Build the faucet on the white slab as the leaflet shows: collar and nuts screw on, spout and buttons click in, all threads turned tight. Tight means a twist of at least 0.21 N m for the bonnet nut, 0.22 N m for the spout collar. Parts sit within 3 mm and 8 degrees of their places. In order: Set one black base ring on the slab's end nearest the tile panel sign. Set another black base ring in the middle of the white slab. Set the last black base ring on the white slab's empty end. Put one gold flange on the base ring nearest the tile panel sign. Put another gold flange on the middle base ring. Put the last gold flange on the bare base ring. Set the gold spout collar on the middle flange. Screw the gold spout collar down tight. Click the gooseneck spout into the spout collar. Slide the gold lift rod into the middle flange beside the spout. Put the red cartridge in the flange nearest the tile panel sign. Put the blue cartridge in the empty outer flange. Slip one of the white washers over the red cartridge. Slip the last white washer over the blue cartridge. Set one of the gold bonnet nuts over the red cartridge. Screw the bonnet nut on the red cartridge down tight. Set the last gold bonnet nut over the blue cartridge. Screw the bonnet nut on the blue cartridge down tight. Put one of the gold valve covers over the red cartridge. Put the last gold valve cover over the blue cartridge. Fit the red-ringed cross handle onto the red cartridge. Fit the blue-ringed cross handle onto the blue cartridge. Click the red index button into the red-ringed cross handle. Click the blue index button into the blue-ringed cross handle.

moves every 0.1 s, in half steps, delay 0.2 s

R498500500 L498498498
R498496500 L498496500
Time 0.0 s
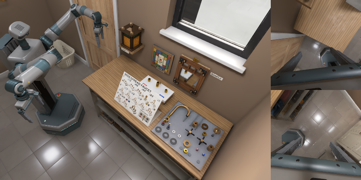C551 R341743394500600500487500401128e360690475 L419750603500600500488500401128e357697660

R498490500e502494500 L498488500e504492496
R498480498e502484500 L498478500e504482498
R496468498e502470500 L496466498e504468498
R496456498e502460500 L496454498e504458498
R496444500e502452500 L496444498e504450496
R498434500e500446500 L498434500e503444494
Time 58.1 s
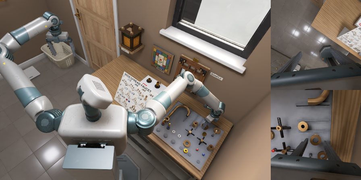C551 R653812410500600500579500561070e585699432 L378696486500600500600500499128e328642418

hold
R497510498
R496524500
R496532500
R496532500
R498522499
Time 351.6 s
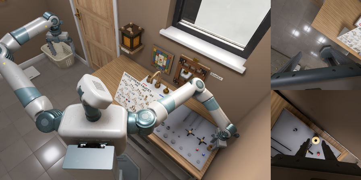C551 R650804363500600500479500402053e598700419 L378696486500600500600500499128e328643418

hold
hold
R501516498
R501536498
R501550498
R499550497
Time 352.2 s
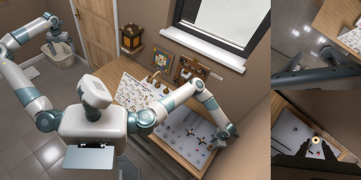C551 R650805363500600500479500402053e598701419 L378696486500600500600500499128e328642418

R499536497
hold
R498506499501500498500
hold
hold
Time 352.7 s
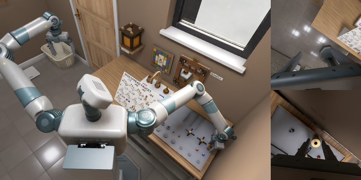C551 R650813363500600500479500402053e599705417 L378696486500600500600500499128e328643418

hold
R498496499500500500460
R498496499500500500460
R498496499500500500461
hold
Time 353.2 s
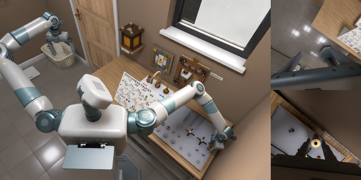C551 R650814363500600500479500402039e599705416 L378696486500600500600500499128e328643418

R499482497
R498456499
R493430507500498500500
R482412524500494500500
R467412550500488500500
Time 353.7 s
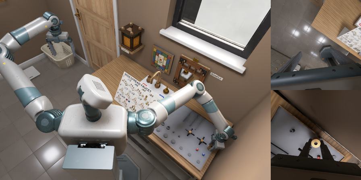C551 R650810363500600500479500402038e599704417 L378696486500600500600500499128e328643418

R450424580500480500500
R437442605502476501500
R429456618502472501500
R425464623500470500500
R424468625500470500500
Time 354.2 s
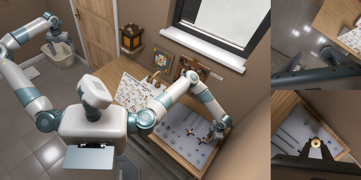C551 R641795379500600500492500400038e586693432 L378696486500600500600500499128e328643418

R424470625499470502500
R424470625501470503500
R424470625502470501500
R424470625502470501500
R424470625500470500500
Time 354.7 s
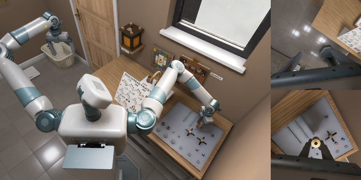C551 R629790401500600500510500401038e568687444 L378696486500600500600500499128e328642418

R424472625500470500500
R423472627500470500500
R423472627502470501500
R423472627502470501500
R424470625502470501500
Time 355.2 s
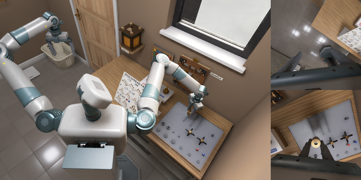C551 R613784429500600500532500405038e540681454 L378696486500600500600500499128e327642418

R426470626502470501500
R426470626500468500500
R426472626500468500500
R426472626500470500500
R426472626502470501500e433492498
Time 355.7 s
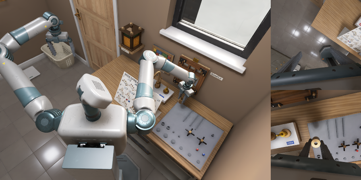C551 R600779452500600500550500413038e524679456 L377696486500600500600500499128e327642418

R426470626502470501500e443494497
R427470622502470501500e448494496
R430466619502472501500e457498497
R439478601502476501500e471504498
R454502577502480501500
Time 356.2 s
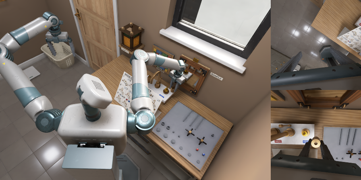C551 R586774477500600500566500425038e510677456 L377696486500600500600500499128e327643418

R470524548
R485536524
R496532510
hold
hold
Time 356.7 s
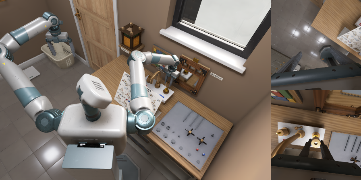C551 R578776491500600500574500433038e506679456 L377696486500600500600500499128e327643418

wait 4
R502498497
R504498498
hold
hold
R502498497
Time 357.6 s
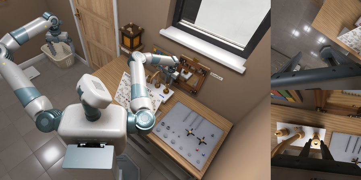C551 R578778491500600500574500433038e506681457 L377696486500600500600500499128e327643418

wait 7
R499510497
R499522497
R498534496
R499538497
R499538497
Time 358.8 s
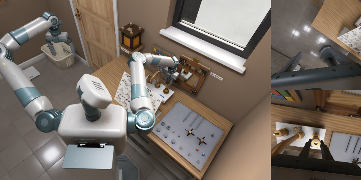C551 R578780491500600500574500433038e506682457 L377696486500600500600500499128e327643418

R501536498500496500500
R502528497500484500500
R502518497501468498500
R502510497501456498500
R499508497500452500500
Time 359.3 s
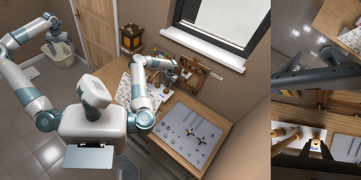C551 R578787491500600500577500436038e507687457 L377696486500600500600500499128e327643418

R499506497500462500500
hold
hold
hold
hold
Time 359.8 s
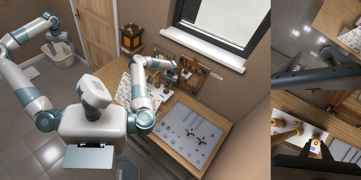C551 R578789491500600500590500457038e507688457 L377696486500600500600500499128e327643418

hold
R501510498
R501520498
R501524498
R501520498
R501516498
R502514497e509512501
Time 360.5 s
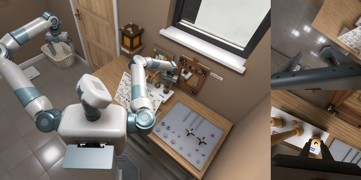C551 R578792491500600500590500457038e508690457 L377696486500600500600500499128e327643418

R500510496e511508502
hold
hold
R501500498
hold
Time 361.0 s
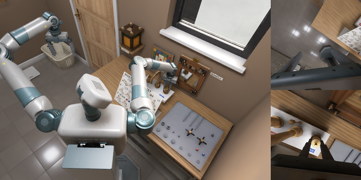C551 R578795491500600500590500457038e508691457 L377696486500600500600500499128e327642418

hold
R501502498500500500540
R501502498500500500540
R501502498500500500540
R501498498500500500527
hold
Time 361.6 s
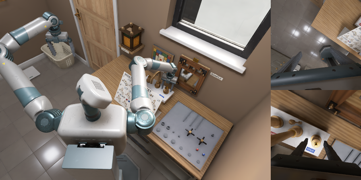C551 R578795491500600500590500457078e508691457 L377696486500600500600500499128e327642418

hold
R502484497
R502458497
R507436485502496501500
R512426465502488501500
